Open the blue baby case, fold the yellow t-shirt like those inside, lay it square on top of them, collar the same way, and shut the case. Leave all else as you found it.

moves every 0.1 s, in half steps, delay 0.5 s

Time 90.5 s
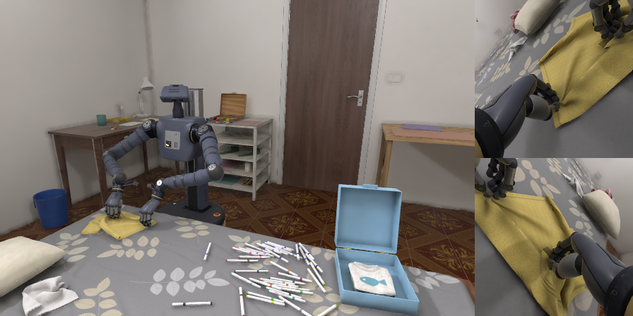C516 R331698629500600499492499400000t516544622i521557624m504556624r488555622l473557609e288637721 L379698611500600499562501579000t516456622i521443624m504444623r488444622l472442609e472628619

Rm501491496r500499500l500499500 L501506498t506469480r500501500l500501500
R499508502t507533479i502477490m501490496 Lt506469479i497522490m501509496r500502500l500501500
Rr500499500 Ll500501500
Rl500499500 L502506501
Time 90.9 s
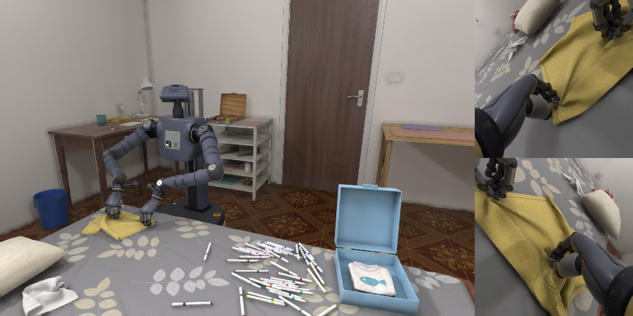C516 R331698630500600499492499400000t514546621i517557624m504556623r488554622l472556609e288637721 L379698611500600499562501579000t515452621i522443624m504445623r488445622l473443609e472628619

Ri499477489m501490495r500498500 Lt506468479l500501500
Rt506533478l500499500
hold
hold
R500502503 L503502500
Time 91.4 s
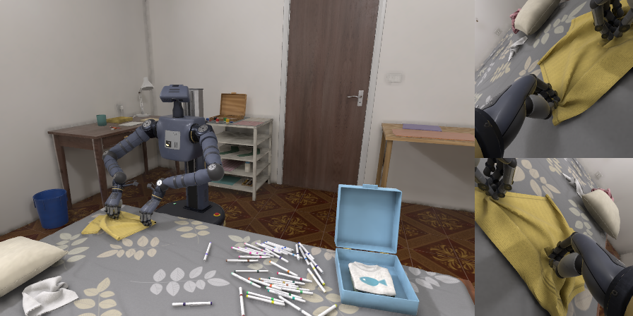C516 R330698629500600499492499400000t515546621i520557625m504554624r488552622l472554609e288637721 L379698611499600499562501579000t515451621i522445625m504445623r488448622l472446609e472628619

R502496504500500500500 L503498500
R502486504499500502500t506533479i499476489 L503492500497500500500
R503474505496500502500 L503486503m501510496
R505468504496500502500 L505480504496500502500
R506470508496500502500t505534478l500499500 L506480502496500502500
R507470514493500505500 L506482505495500503500
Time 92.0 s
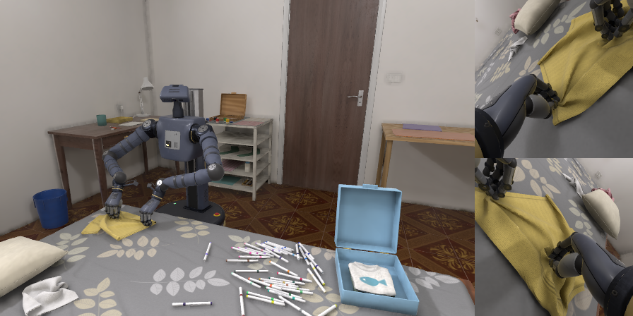C516 R331698630500600499492499400000t515546621i520557625m504554624r488551622l472554609e288637721 L379698611500600499562501579000t515451621i522444625m504445624r488448622l472446609e472628619

R508472518492500506500 L506482508493500505500i498522489
R511472521490500505500 L508484512492500503500
R513474525490500505500 L511486515490500505500
R516476527490500505500 L514488518490500505500
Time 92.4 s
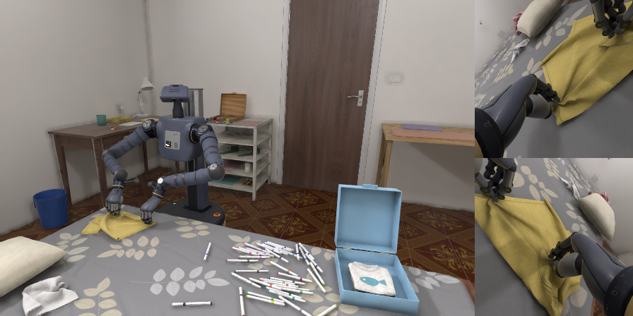C516 R331692631499600497492497400000t516547621i522557625m504555624r488551622l472554609e287636722 L380695612499600496562504578000t515451621i522444625m504444624r488448622l472446609e473627619

R518480531492498506500 L514490520490500505500
R518486531492500506500 L513492519490500505500
R516492530490500505500e498504520 L513496519490500505500
R518498531492500503500e498504520 L513498519490500505500
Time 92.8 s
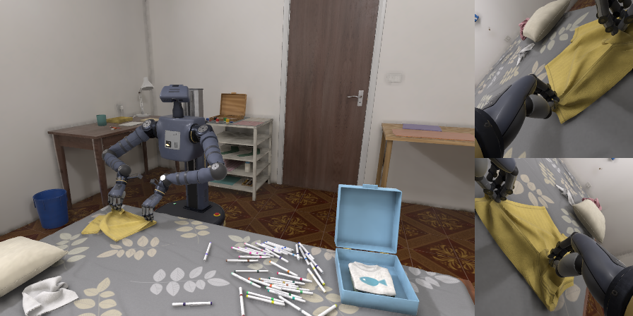C516 R333686635495599490492490401000t516548621i522557625m504555624r488551622l472553609e286635725 L381691613496600491562509578000t514451621i520444625m504444624r488448622l472446609e476627619

R516500533490500505500 L514500520490500505500
R518502531492500506500 L514502520492500506500
R518504531492500506500 L515502519492500506500e512504508
R519504533490500505500 L514502518489500506500
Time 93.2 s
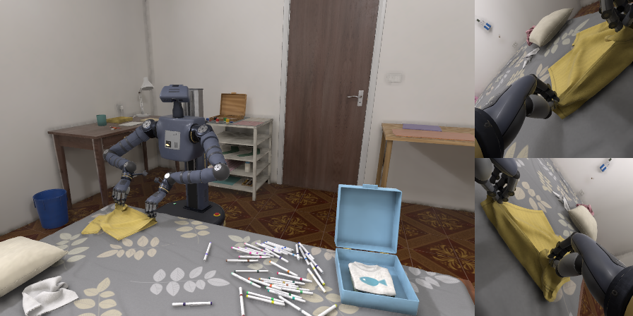C516 R337682642490598483493482402000t515548621i522557625m504555624r488551622l472553609e285636731 L384689618491598483561519577000t514451621i520444625m504444624r488448622l472446609e480629622

R518504534490500505500 L513502519489500506500
R518504534490500505500 L514502520490500505500
R518506531490500505500 L514502520490500505500
R518508531492500506500 L513504519492500503500
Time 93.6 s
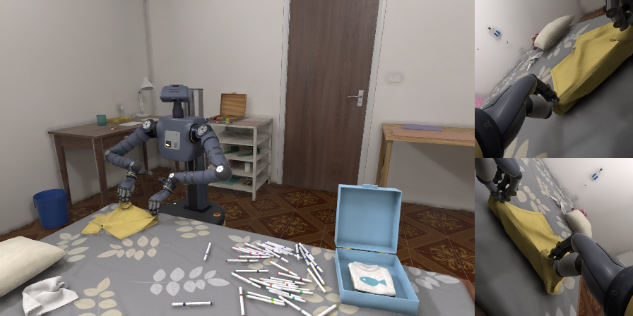C516 R341682648486596476494475403000t515548621i522557625m504555624r488551622l472553609e286639736 L387689622487596477560526575000t514451621i520444625m504444624r488448622l472446609e483631624

R516508530493500505500 L513504519492500503500
R516512530493500505500 L513506519492500503500
R515516529493500505500e507508519 L513506519493500505500
R513516527495500503500 L511506515493500505500
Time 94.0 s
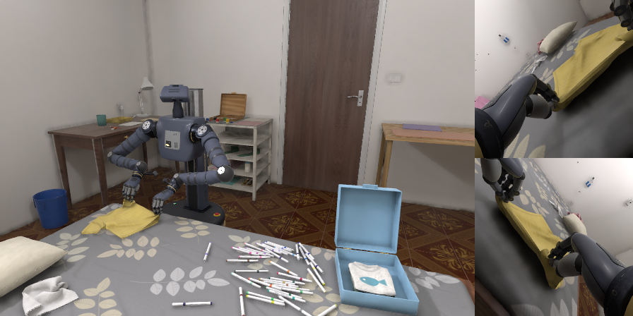C516 R344683655483594469495468405000t516548621i522557625m504555624r488551622l472553609e288642742 L390689626483594469559535573000t514451621i520444625m504444624r488448622l472446609e485633627

R511516523495500503500 L511506515495500503500
R508514518 L508506512496500502500
R506508511497500500500 L505504507496500502500
R503504505 L502502501
